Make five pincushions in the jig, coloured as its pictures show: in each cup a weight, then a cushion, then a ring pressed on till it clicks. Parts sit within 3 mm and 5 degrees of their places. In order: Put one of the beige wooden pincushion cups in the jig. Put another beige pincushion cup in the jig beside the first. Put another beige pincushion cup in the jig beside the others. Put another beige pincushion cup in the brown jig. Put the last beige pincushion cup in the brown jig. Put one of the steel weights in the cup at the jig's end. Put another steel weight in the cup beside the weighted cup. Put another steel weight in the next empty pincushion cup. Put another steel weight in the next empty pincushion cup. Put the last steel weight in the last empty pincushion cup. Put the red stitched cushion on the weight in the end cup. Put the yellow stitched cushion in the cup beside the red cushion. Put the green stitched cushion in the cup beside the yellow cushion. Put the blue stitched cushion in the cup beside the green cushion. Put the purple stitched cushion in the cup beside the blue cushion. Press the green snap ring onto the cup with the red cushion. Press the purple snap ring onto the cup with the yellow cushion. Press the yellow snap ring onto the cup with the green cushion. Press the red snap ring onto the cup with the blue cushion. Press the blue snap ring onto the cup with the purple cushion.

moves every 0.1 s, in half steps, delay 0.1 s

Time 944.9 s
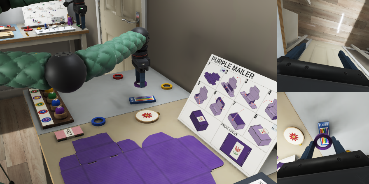C526 R502645564501600500472500596057e447583447 L409612716500600500455500590110e284575728

R382500513e499498498
R382500511499496503500
R381498514499494503500
R381500514
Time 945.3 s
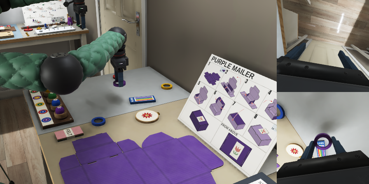C526 R474645567501600500469500595057e445582443 L409612716500600500455500590110e284575728

R381500514501496502500
R382500513501494502500
R382498513500494500500e507500521
R382498513500496500500e509494529
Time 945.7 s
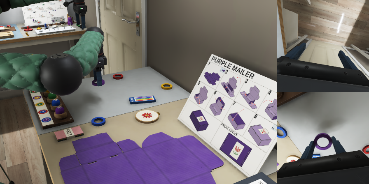C526 R450645570500600500465500594057e446582444 L409612716500600500455500590110e284575728

R382498513501496502500
R382498511501494502500
R382500511
R382498513500496500500
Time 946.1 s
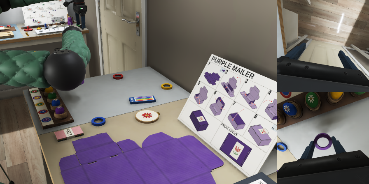C526 R425645573501600500462500593057e447581449 L409612716500600500455500590110e284575728

R384498512499494503500e514498559
R388500510499494503500
R407508508500496500500
R430518506500496500500
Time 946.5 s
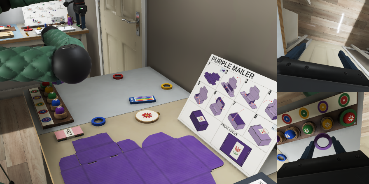C526 R401645576500600500459500591057e450580460 L409612716500600500455500590110e285575728

R461520503501496502500
R482518500501494502500
hold
R498502496
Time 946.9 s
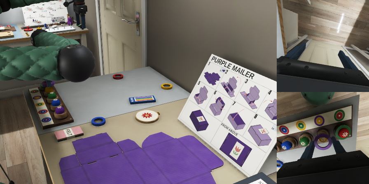C526 R391649577500600500456500590057e451583467 L410612716500600500455500590110e285575728

R499500498
hold
hold
hold
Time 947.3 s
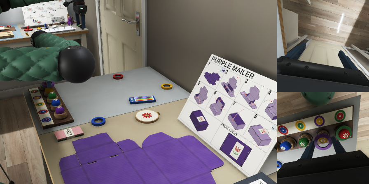C526 R391650577500600500455500589057e451584467 L409612716500600500455500590110e284575728

R498508496
R496520497
R496528497
R499530498
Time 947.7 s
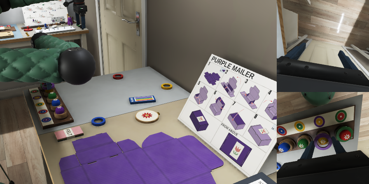C526 R391653577500600500455500589057e451585467 L409612716500600500455500590110e285575728

R499526498e501518506
R499520498e502508504
R498518496e500510504
R498518496e499518503
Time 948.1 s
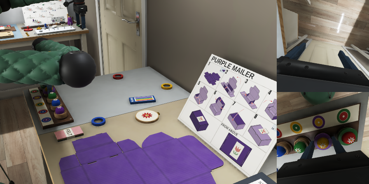C526 R391659577500600500455500589057e451588468 L410612716500600500455500590110e285575728

R499522498
R499526498
hold
R498520496
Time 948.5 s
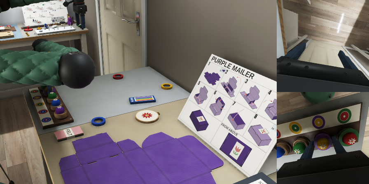C526 R391660577500600500455500589058e451589468 L409612715500600500455500590110e285574728

R498506496
R498494496
R498486496
R498482496
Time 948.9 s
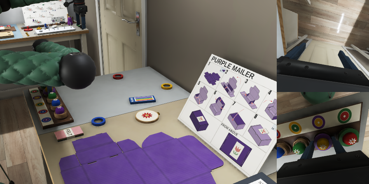C526 R391659577500600500455500589057e451589468 L410612716500600500455500590110e285575728

hold
hold
hold
hold
R499496498
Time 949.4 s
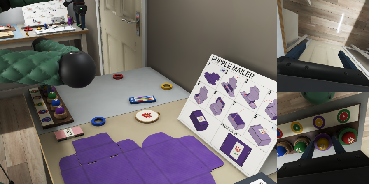C526 R391658577500600500455500589057e451588468 L409612716500600500455500590110e284574728

R499498498
R499506498
R499514498500500500513
R499510498
hold
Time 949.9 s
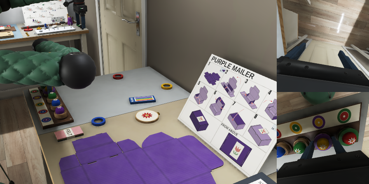C526 R391659577500600500455500589060e451589468 L409612716500600500455500590110e284574728

hold
R496494497
R499482498
R502464499
